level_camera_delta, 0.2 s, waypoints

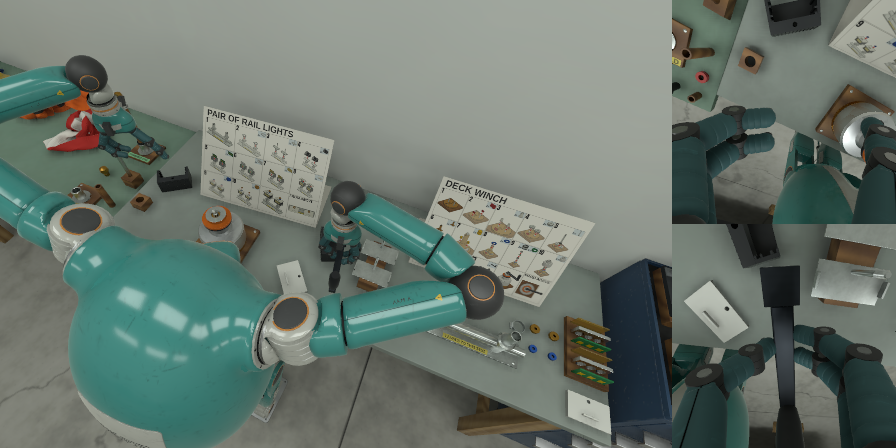R 76 778 422, 2 100 -3, 98 -2 -18, 12, tips 0 -14 145, 12 14 146, -12 14 147. L -487 691 658, 0 100 0, 100 0 6, 77, tips 0 79 144, 12 -15 131, -12 -15 130. Base. Camera 954, 7 83 56, 100 -9 0

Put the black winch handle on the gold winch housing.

R454494530500467500489t500525487i500482492m500480491 L500500500500500500500t500500500i500500500m500500500 B500500500
